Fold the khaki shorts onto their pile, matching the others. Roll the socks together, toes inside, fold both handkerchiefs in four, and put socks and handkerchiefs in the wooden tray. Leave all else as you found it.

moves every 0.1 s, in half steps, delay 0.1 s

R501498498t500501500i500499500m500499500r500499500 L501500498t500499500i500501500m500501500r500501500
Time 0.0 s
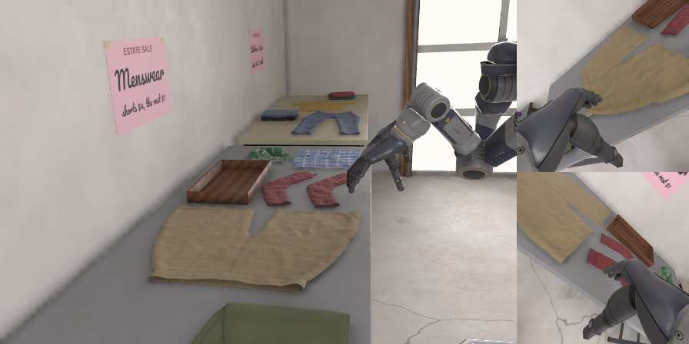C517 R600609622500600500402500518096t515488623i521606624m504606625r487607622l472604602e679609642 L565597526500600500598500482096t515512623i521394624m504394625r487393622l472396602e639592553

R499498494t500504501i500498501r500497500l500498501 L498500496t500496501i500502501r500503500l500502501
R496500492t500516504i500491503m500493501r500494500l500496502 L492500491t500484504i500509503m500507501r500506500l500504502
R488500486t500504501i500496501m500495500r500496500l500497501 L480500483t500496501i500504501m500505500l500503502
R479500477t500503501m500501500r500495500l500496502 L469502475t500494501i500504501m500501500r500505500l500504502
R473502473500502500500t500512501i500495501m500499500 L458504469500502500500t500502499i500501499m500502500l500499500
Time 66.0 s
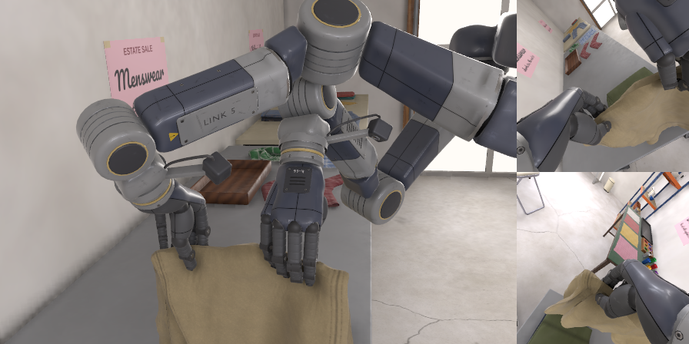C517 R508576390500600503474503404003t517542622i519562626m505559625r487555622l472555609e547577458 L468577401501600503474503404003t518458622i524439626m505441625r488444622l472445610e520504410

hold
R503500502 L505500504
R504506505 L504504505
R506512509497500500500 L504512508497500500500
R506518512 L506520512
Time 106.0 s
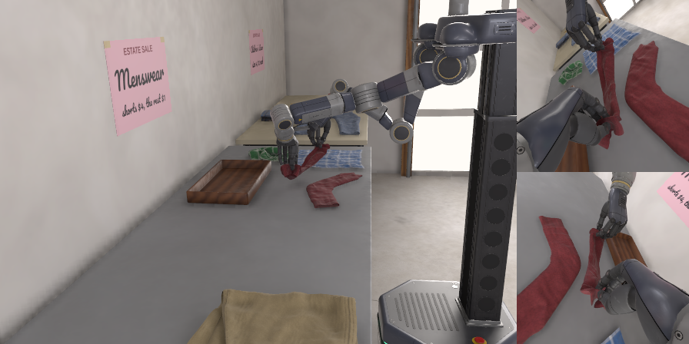C517 R556614704498600499420497439000t515549620i522559626m503557625r487551622l472554609e638606709 L524621656500600503481503402002t515459623i521443624m504442624r487446622l472444609e587561645

L510472470500482497500
L507476470500484497500
L506480475500486500500
L506486482499490502500
L504492488500494500500
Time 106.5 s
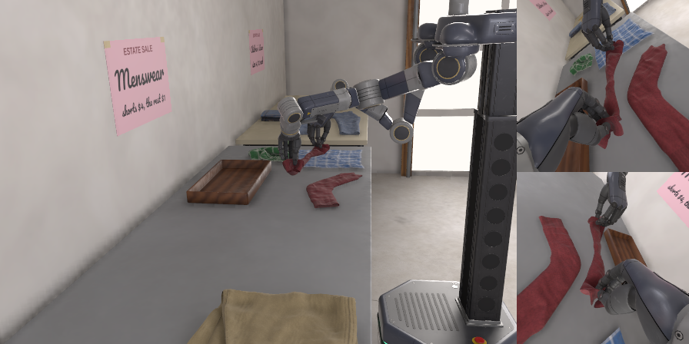C517 R556614704498600499420497439000t515549620i522559626m503557625r487551622l472554609e638605709 L525614649500600503497503400002t515459623i521443625m504442624r487446622l472444609e590558649

hold
L502498497500498500500
hold
hold
hold
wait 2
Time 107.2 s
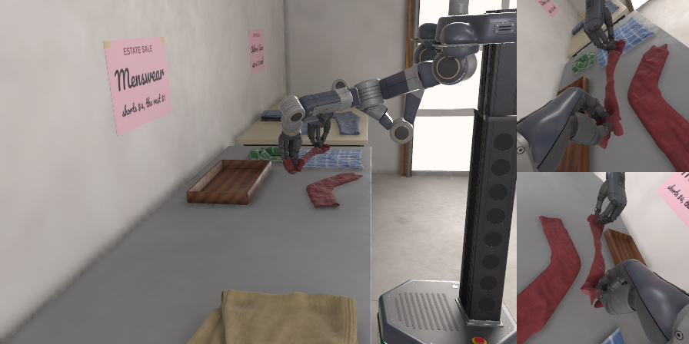C517 R556614704498600499420497439000t515549620i522559626m503557625r487551622l472554609e638605709 L525614648500600503499503400002t515459623i521443625m504442624r487446622l472444609e590558649

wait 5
R505500496 L504500498
R509502494 L508502496
R513504492 L515506493
R520508490 L520508490
R524512488 L524512488
R525514486 L525514486
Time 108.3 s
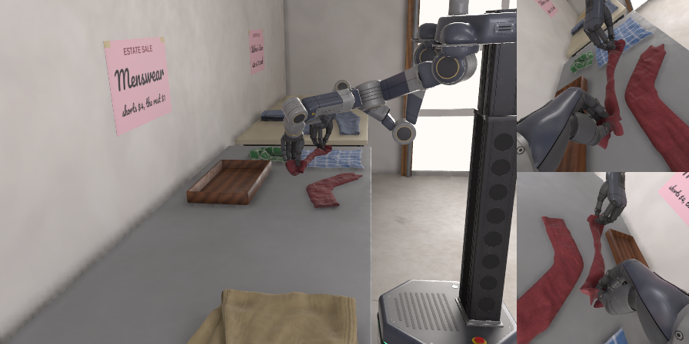C517 R559615703498600499420497439000t515549620i522559626m503557625r487551622l472554609e641606708 L528615647500600503499503400002t515459623i521443625m504442624r487446622l472444609e592560650

R524516488 L525516486
R524520488 L524520488
R521522488 L520522490
R520522490 L520522490e506508502
R520522490 L520522490
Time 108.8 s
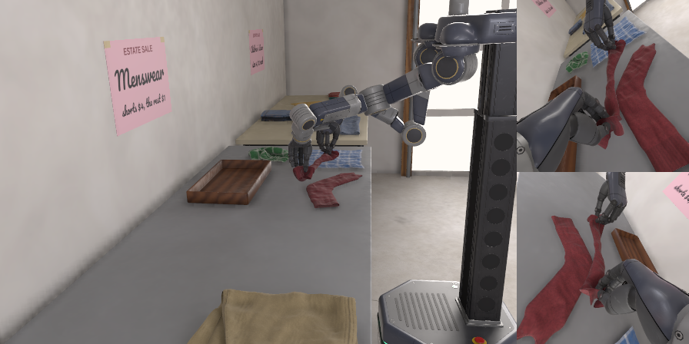C517 R565620700498600499420497439000t515549620i522559626m503557625r487551622l472554609e649608705 L534620644500600503499503400002t515459623i521443625m504442624r487446622l472444609e596564651

R521522488 L520522490
R521522488 L521522488
R521520488 L524520488
R521520488 L523520489
R523520489 L521520488
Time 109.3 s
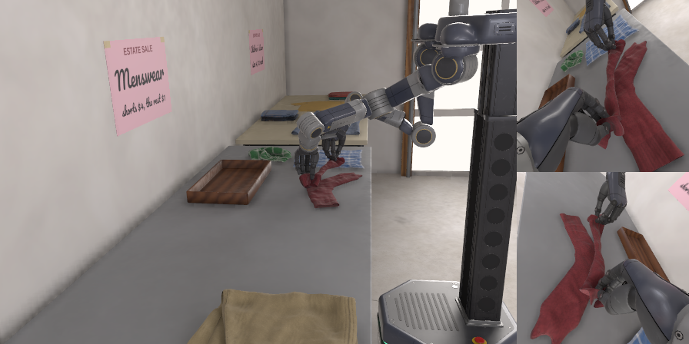C517 R570627697498600499420497439000t515549620i522559626m503557625r487551622l472554609e658609703 L540627641500600503499503400002t515459623i521443625m504442624r487446622l472444609e599568652

R523522489 L521522488
R521524488 L521522488
R520524490 L520522490
R519522491 L519524491e508508499
R516524492 L516526492e507508498
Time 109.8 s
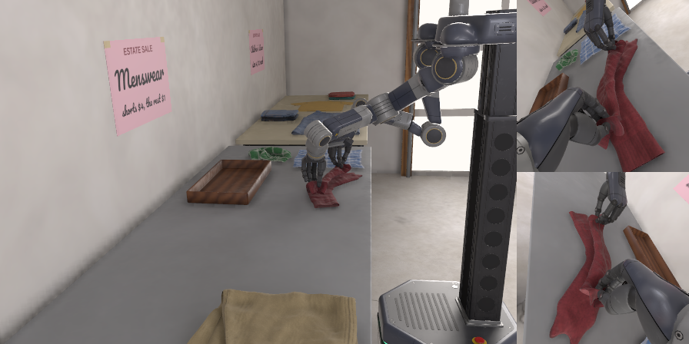C517 R576633694498600499420497439000t515549620i522559626m503557625r487551622l472554609e667608701 L545633638500600503499503400002t515459623i521443625m504442624r487446622l472444609e602572651

R515526493 L516526492e506512495
R512526494 L512524494e505512496
R509522494 L509520494e504508495
R507514498 L507514498
R504508498 L504508498
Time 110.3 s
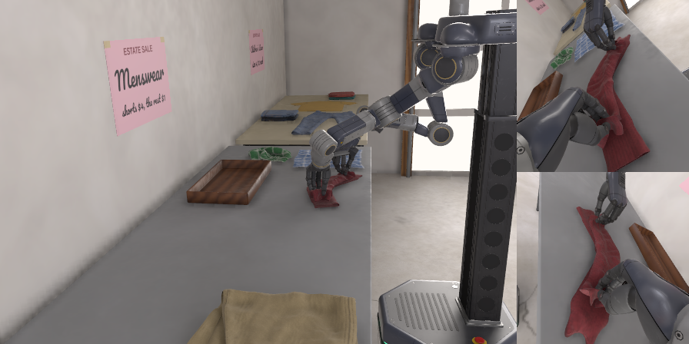C517 R579640692498600499420497439000t515549620i522559626m503557625r487551622l472554609e673607700 L548640636500600503499503400002t515459623i521443625m504442624r487446622l472444609e604575650

hold
L501500498
hold
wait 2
R504500501 L501500498
R506500502t504522487i497480491m502491496r500502500l500502500 L501500496
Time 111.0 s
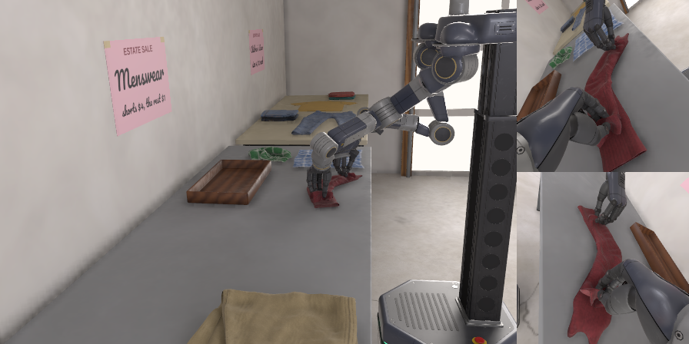C517 R579641692498600499421497439000t515549620i522559626m503557625r487551622l472554609e673607699 L549641636500600503499503400002t515459623i521443625m504442624r487446622l472444609e605576650

R506500502t501502499i498491497m501498499r500506500l500505500 L502500494t501496499i500504499r500499500l500499500
R506502502t500486504i500500499m501503500r500509500l500507500 L502500494t500504501i500499500m500498501r500494500l500494500
R506502502t501481504i501503499m501505500r500509500l500506500 L502502494t500509502i500496500m500496501r500492500l500493500
R506500502t501483504i500503500r500504500l500505500 L502502494t500510502i500495500m500495501r500493500l500493500
R505500504t500489502i500506501m500506501r500505500l500507500 L502500494t500509501i500494500m500495500r500494500l500494500
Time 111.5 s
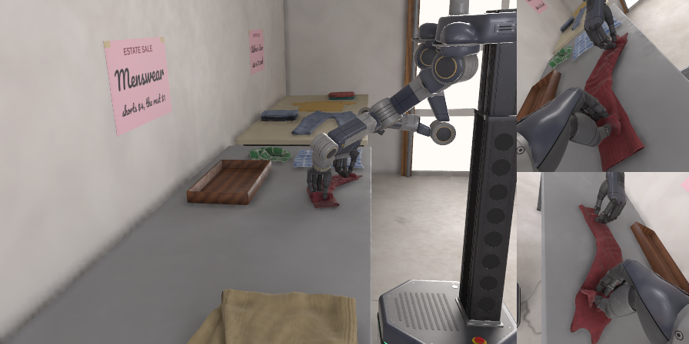C517 R581642693498600499420497439014t515533624i521561625m504561625r487561622l473562609e675607699 L549642635500600503499503400013t515466624i521439625m504439625r487439622l472437609e604576649

R505500504t500495500m500504500r500504500 L502498494t500504500
R506500502t500497500i500505500m500504500r500506500l500506500 L502498494t500505500i500495500m500496500r500495500l501495500
R506498502i500502500r500503500l500503500 L502498494t500503500
R506498502t500496500i500505500m500504500r500505500l500505500 L502500494t500505500i500495500m500495500r500495500l500495500
R506500502t500497500i500503500r500503500l500503500 L502500494
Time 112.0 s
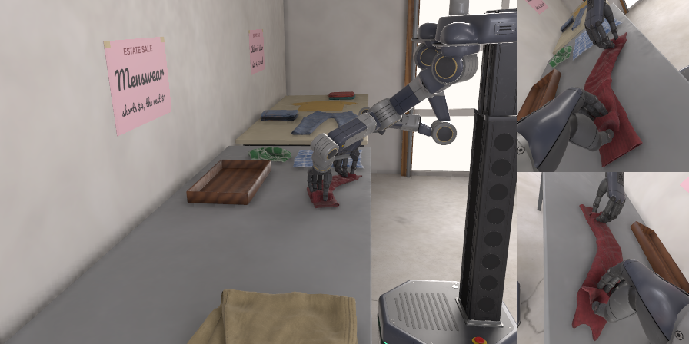C517 R582642694498600499420497439026t515526625i521567626m504567625r487568622l473570610e675606698 L549642633500600503499503400026t515474624i521432625m504433625r487432622l473430609e604576648

R506500502t500495500i500505500m500505500r500505500l500505500 L501498496t500505500i500496500m500495500r500495500l500495500
R505498504t500497500i500503500m500503500r500502500l500502500 L501498496i500497500
R505498504t500495500i500505500m500505500r500505500l500505500 L502500494t500505500i500495500m500496500r500495500l500495500
Rt500497500i500503500m500503500r500503500l500502500 L502500494r500497500
R506500502t500495500i500505500m500505500r500505500l500505500 L502498494t500505500i500495500m500495500r500496500l500495500
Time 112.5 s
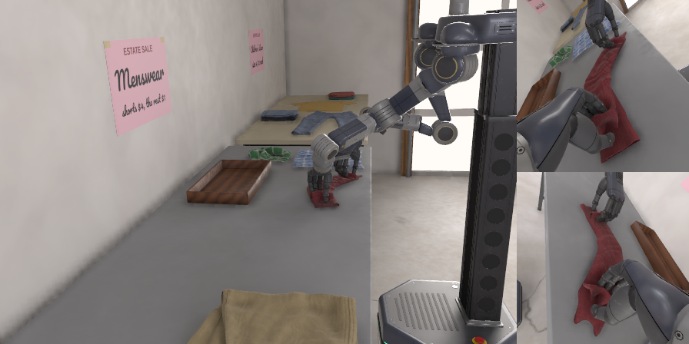C517 R583642695498600499420497439038t515521625i521573626m504573625r487574622l473576610e676606698 L549642632500600503499503400038t515480624i521426625m504427625r487426622l472424609e603577648

R506498502 L502498494l500497500
R504496501 L502494494
R503492500 L502490494
R504488501 L500480493
R506482502 L500470490
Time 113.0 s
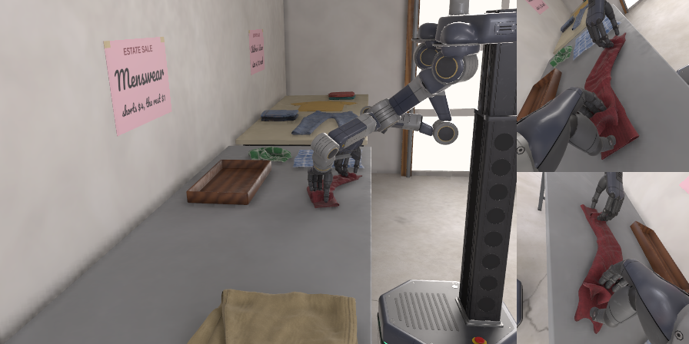C517 R584641695498600499420497439045t515517625i521577626m504577625r487577622l473579610e677606698 L549640630500600503499503400046t515483624i521423625m503422625r487423622l472420609e603577648

R508478503 L502462491e491484508
R509476504 L502456497
R510476507 L504454501497500500500
R511476508 L504454501
R514478508 L505456504498500499500
